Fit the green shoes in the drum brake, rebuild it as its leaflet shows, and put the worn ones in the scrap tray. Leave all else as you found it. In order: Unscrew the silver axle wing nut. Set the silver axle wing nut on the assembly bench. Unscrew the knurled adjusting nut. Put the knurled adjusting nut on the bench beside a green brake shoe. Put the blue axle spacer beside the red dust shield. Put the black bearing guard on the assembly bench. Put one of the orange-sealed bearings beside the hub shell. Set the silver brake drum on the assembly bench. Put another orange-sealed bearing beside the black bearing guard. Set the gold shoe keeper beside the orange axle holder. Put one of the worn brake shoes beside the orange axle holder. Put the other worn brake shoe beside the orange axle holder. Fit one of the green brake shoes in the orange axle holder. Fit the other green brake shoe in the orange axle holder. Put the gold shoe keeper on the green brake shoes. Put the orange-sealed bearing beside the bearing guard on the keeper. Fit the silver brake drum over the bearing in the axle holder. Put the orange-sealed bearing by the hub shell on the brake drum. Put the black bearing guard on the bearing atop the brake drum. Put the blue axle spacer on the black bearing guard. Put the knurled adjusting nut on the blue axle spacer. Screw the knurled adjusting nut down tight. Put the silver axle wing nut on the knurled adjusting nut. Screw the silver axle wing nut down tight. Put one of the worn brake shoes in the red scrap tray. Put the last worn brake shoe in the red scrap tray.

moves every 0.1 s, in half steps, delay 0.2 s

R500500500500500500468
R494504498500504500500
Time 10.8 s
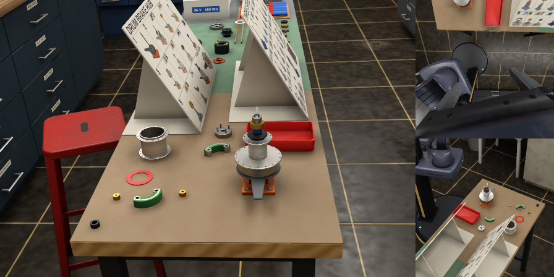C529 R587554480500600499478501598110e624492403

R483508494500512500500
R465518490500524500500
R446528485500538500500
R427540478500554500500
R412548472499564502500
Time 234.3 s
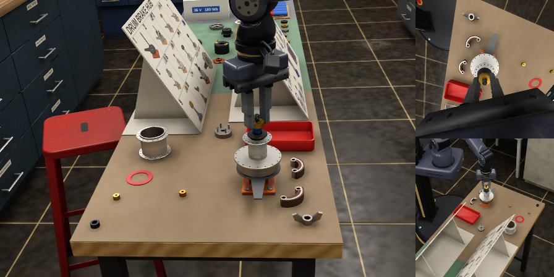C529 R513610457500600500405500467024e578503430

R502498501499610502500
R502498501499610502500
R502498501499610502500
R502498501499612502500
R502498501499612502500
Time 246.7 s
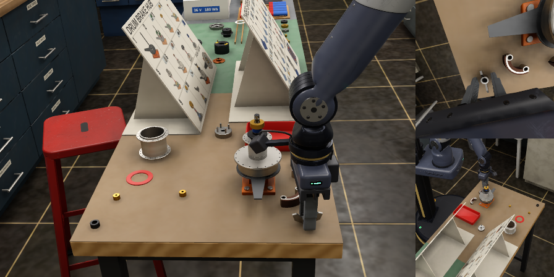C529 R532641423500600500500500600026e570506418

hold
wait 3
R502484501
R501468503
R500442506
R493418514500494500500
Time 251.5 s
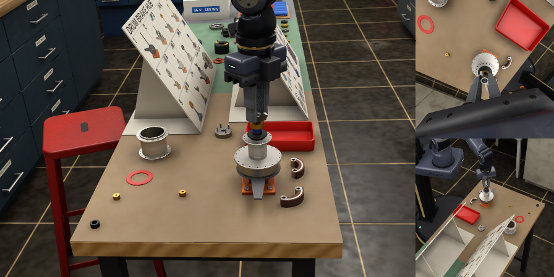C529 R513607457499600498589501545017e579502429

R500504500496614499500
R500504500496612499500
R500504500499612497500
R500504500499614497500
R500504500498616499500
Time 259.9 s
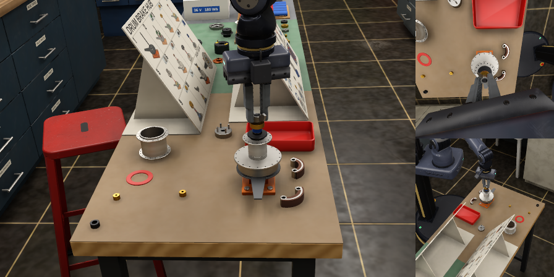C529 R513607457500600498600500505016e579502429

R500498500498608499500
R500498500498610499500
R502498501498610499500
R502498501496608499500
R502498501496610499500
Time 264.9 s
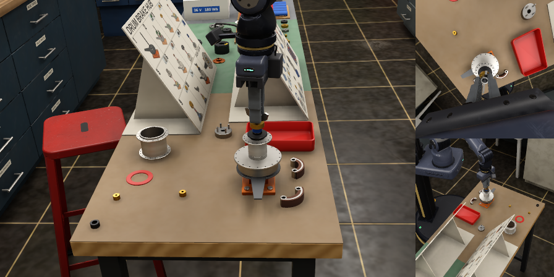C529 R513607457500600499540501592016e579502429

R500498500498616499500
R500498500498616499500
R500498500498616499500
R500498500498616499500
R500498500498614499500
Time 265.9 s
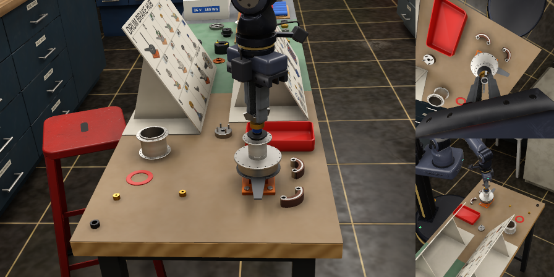C529 R513607457499600498551499414016e580502429

R500498500498584499500
R500498500498536499500
hold
hold
R500498500499500502540
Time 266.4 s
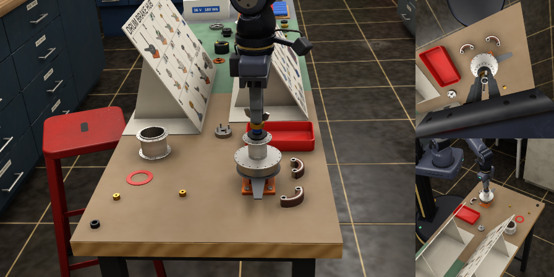C529 R513607457500600498481498402016e579502430

R500498500499500502540
R500498500500500500540
R502500501500500500532
hold
hold
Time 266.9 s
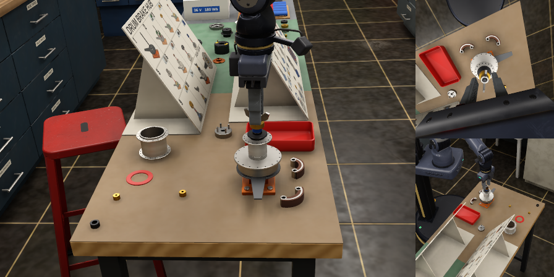C529 R513607457500600498481498402038e579502429

hold
hold
R501498498500488500500
R501498498500446500500
R500500500502404501500
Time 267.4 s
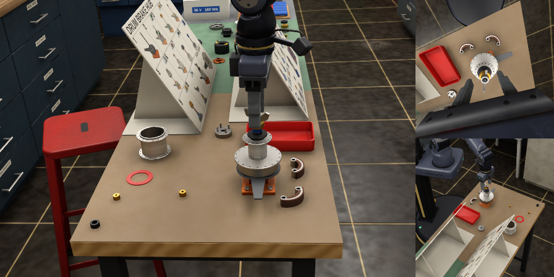C529 R513607457499600498485498401056e579502430

R502500501501386503500
R502500501501382503500
R502498501501382503500
R501498498502382501500
R503498499502382501500
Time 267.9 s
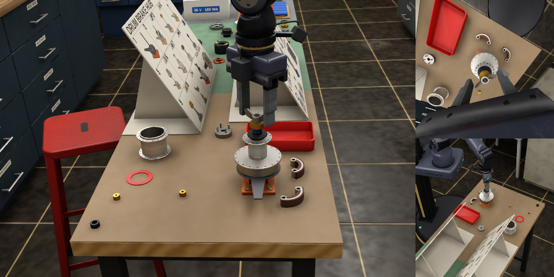C529 R513607457499600498569499428056e579502430

R502500501501382503500
R502500501501382503500
R500500500501382503500
R500498500502382501500
R502498501502382501500
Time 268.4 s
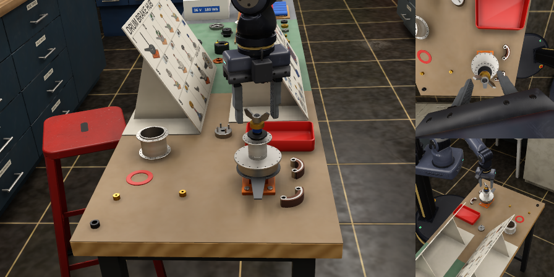C529 R513607457499600498595501531056e580502429

R503500499501382503500
R500500500501384503500
R500498500502384501500
R500498500502382501500
R502500501501384503500
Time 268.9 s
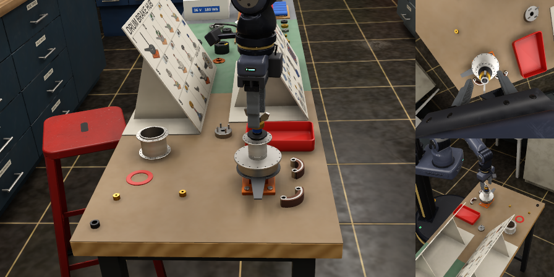C529 R513607457500600498501502600056e579502430

R502500501501384503500
R503500499501384503500
R501498498502384501500
R500498500502382501500
R500500500501384503500
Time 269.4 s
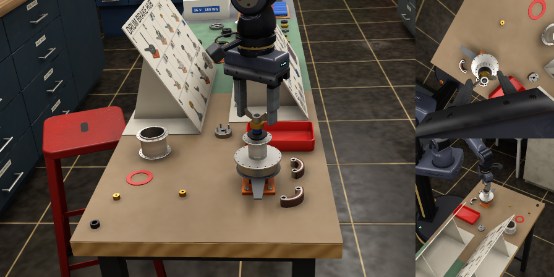C529 R513607457500600498410501545056e579502430

R502500501501384503500
R502498501501384503500
R502498501501382503500
R502500501501394503460
R501500498501436503460
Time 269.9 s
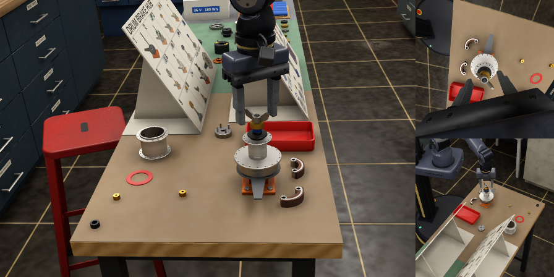C529 R513607457500600498421498439056e579502430

R501500498500478500460
R502498501500498500460
R502498501500502500463
hold
R500500500
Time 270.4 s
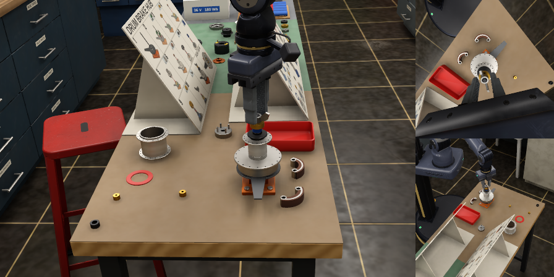C529 R513607457500600498441498419023e579502430

hold
R500500500500510500500
R500500500500550500500
R500500500500590500500
R500500500498606499500
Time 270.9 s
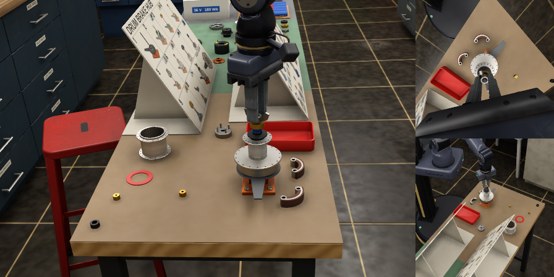C529 R513607457499600498428498431017e579502430

R500500500499610497500
R500500500499608497500
R500500500498608499500
R500500500498608499500
R500500500496610499500
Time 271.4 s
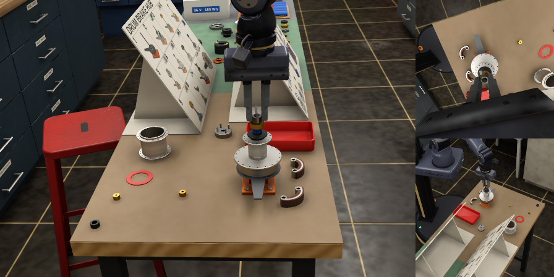C529 R513607457499600498403500526017e580502429

R500500500496608499500
R500500500499610497500
R500500500499608497500
R500498500496608499500
R500498500496608499500
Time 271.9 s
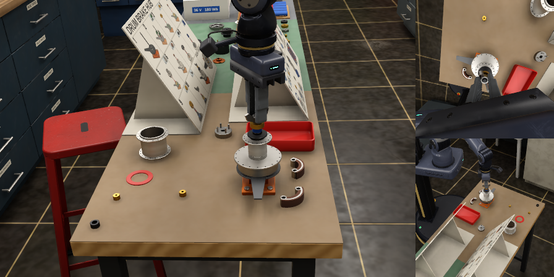C529 R513607457499600499474501597017e580502429

R500498500496610499500
R500498500498608499500
R500498500498608499500
R500498500498610499500
R500498500496608499500
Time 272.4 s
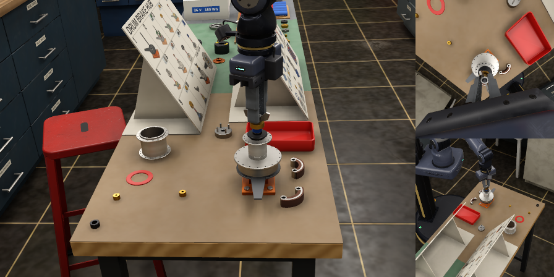C529 R513607457499600499570501571017e580502429

R500498500496608499500
R500498500498610499500
R500498500500608500500
R500498500499610497500
R500498500499610497500
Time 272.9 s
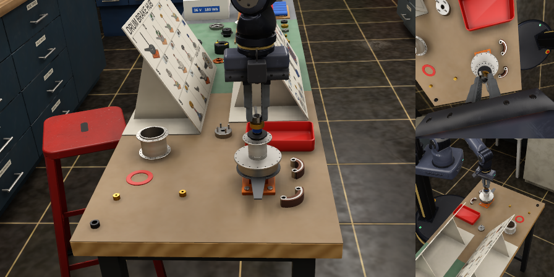C529 R513607457499600498597500475017e580502429

R500498500498608499500
R500498500498610499500
R500498500499610497500
R500498500499608497500
R500498500498598499500
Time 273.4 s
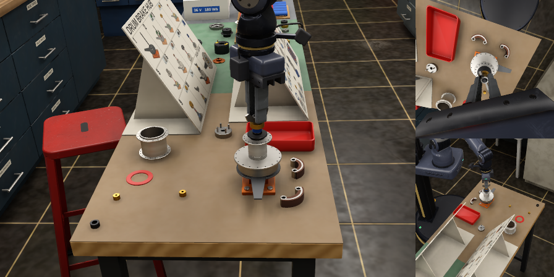C529 R513607457499600498536499407017e580502429

R500498500498558499500
R500498500498520499500
hold
hold
R500498500499498502540
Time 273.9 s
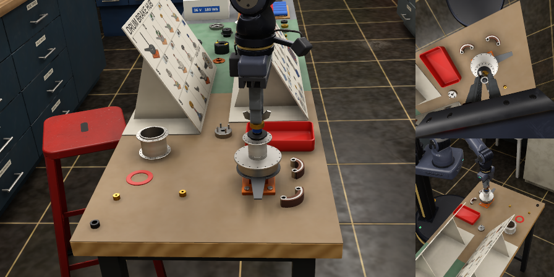C529 R513607457500600498480499402017e579502429

hold
hold
hold
hold
R503500499498500499500
